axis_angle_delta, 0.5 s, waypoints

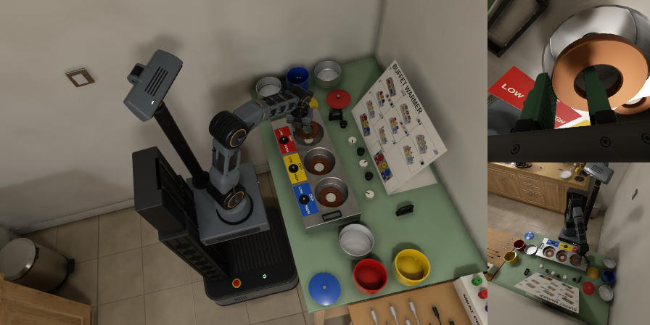R 407 209 969, -1 0 -100, 88 -48 -1, 32. Base. Camera 221 -650 2240, -5 51 -86, 97 -20 -17

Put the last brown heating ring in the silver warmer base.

position: 0.3 -0.4 -0.5; rotation: 0.93 -0.36 -0.12 0.4; gripper: 0.0
base: 0.0 0.0 0.0
